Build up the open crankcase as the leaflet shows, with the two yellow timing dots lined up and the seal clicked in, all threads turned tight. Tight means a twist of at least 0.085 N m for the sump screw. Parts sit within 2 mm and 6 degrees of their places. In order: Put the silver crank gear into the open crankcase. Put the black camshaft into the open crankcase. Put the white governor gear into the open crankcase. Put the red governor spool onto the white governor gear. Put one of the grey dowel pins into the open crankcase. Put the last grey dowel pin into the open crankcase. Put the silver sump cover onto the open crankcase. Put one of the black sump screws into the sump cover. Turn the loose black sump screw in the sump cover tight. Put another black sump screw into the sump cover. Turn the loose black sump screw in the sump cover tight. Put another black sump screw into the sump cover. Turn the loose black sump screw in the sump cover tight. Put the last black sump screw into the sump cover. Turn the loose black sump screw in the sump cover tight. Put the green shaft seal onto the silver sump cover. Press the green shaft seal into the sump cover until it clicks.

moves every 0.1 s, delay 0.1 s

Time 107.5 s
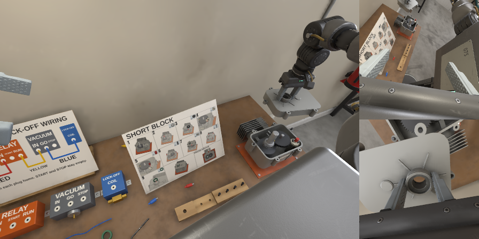C550 R620637393500600500401500488048e616552338 L457537285578557526547474416110e357538240

B501500433
B501500439
B501500450
B501500462
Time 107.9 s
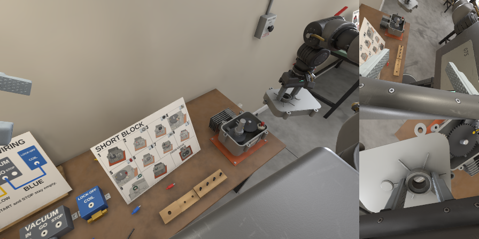C550 R620637393500600500401500488048e617552337 L456537285578557526547474416110e357538242

R497496499 B501500476
R496495500 L496499497 B501500489
R496495501
R497496500
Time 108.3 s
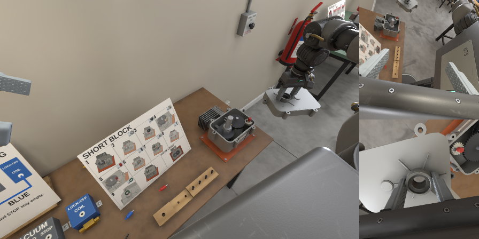C550 R619637393500600500401500488048e619552335 L456537285578557526547474416110e357538245

hold
hold
hold
R499493498
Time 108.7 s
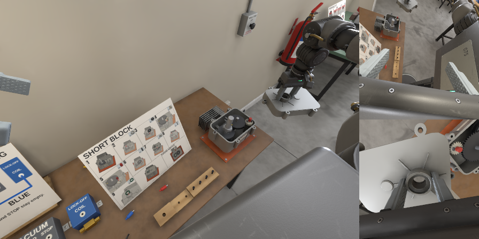C550 R619637393500600500401500488048e620552335 L456537285578557526547474416110e357538245

R495489498500499499500
R487487496500497499500e503492498
R479487494501494499500e503490497 Le500500500
R469488491501492499500e503490497 Le500500500
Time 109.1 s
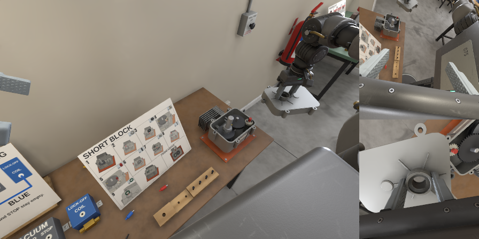C550 R616634392500600500401500485048e620550334 L456537285578557526547474416110e357538245

R462490489500490499500e501493499
R456492488500488500500e497494502
R454493487500488500500e496492503
R453495487500488499500e492493507
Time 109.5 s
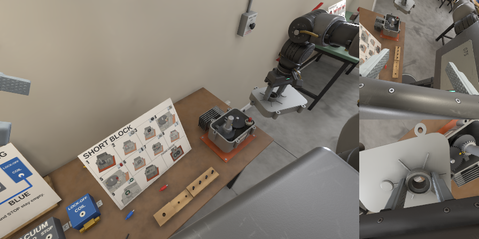C550 R599632388500600500405500469048e621547334 L456537285578557526547474416110e357538245

R454496487500488499500e489494509
R453496487500487500500e486494511
R454498487500487500500e485497512
R456499488500488500500e483497513
